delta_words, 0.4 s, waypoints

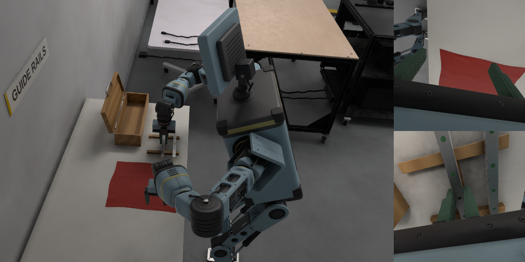R -59 1302 1485, 1 100 -1, 100 -1 1, 15. L -33 1202 1004, 2 99 12, -100 1 4, 110. Base. Camera 1331, 5 63 77, 100 -8 0

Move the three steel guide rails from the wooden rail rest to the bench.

R right 20 up 19 near 1 tipaway 0 close 15 B500500500
